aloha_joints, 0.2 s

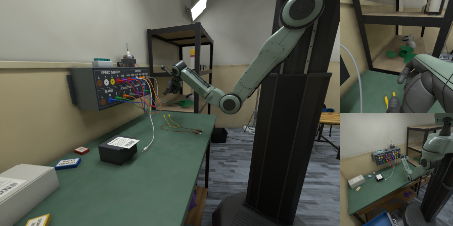R joints 79 25 102 -34 -88 83, 100 -670 999, 16 -54 -83, -95 -32 3, 21, tips 22 28 129, 23 84 130, 8 52 89, -13 49 79. Torso joints 636. Base. Camera 868 90 1173, -69 -67 -28, -69 73 -3
[1.380, 0.435, 1.786, -0.587, -1.541, 1.442, 0.18, 0.022, 0.028, 0.129, 0.023, 0.084, 0.130, 0.008, 0.052, 0.089, -0.013, 0.049, 0.079, 0.636, 0.000, 0.000, 0.000]

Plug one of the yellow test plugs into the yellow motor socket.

[1.442, 0.432, 1.690, -0.567, -1.458, 1.448, 0.18, 0.022, 0.028, 0.130, 0.023, 0.083, 0.130, 0.007, 0.053, 0.089, -0.013, 0.049, 0.080, 0.636, 0.000, 0.000, 0.000]
